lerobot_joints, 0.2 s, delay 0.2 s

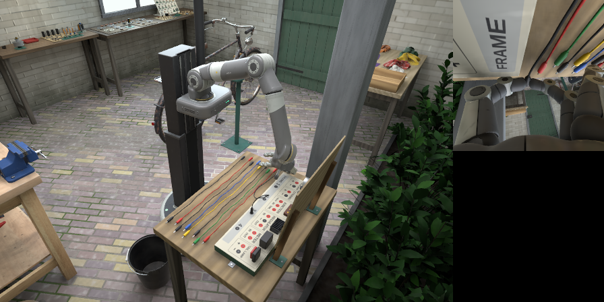R joints 4 62 -13 90 27 72 109, 568 12 38, -21 54 -81, -98 -10 18, 5, tips 0 -17 158, 30 113 167, 0 11 160, -30 110 168. Torso joints 889. Base. Camera 973 -1177 1039, -43 68 -59, 84 54 1
{"j1.pos": 4.4, "j2.pos": 61.8, "j3.pos": -12.6, "j4.pos": 90.3, "j5.pos": 26.8, "j6.pos": 72.5, "j7.pos": 109.5, "grip.pos": 3, "thumb_x.pos": 0.0, "thumb_y.pos": -17.1, "thumb_z.pos": 158.1, "index_x.pos": 30.3, "index_y.pos": 113.0, "index_z.pos": 166.8, "middle_x.pos": 0.0, "middle_y.pos": 11.1, "middle_z.pos": 160.4, "ring_x.pos": -30.3, "ring_y.pos": 109.8, "ring_z.pos": 168.0, "t1.pos": 889.0, "forward.pos": 0.0, "left.pos": 0.0, "turn_left.pos": 0.0}

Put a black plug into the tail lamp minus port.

{"j1.pos": 5.3, "j2.pos": 60.0, "j3.pos": -13.3, "j4.pos": 91.1, "j5.pos": 25.1, "j6.pos": 74.3, "j7.pos": 108.6, "grip.pos": 0, "thumb_x.pos": 0.0, "thumb_y.pos": -11.6, "thumb_z.pos": 155.3, "index_x.pos": 30.3, "index_y.pos": 106.6, "index_z.pos": 171.0, "middle_x.pos": 0.0, "middle_y.pos": 4.1, "middle_z.pos": 156.3, "ring_x.pos": -30.3, "ring_y.pos": 97.5, "ring_z.pos": 175.2, "t1.pos": 889.0, "forward.pos": 0.0, "left.pos": 0.0, "turn_left.pos": 0.0}
